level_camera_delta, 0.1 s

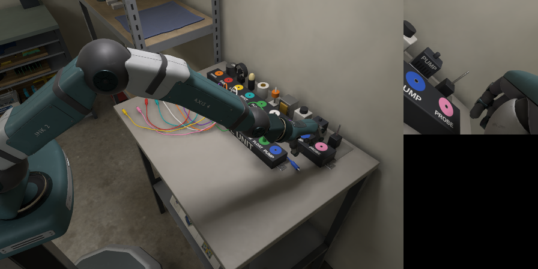R 265 610 558, 38 92 -2, 87 -36 33, 16, tips 17 24 106, 17 66 108, 6 43 75. Base. Camera 1537, -5 69 72, 100 8 0

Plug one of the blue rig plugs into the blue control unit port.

R495500498492495504499t500501499i501496498m500500498
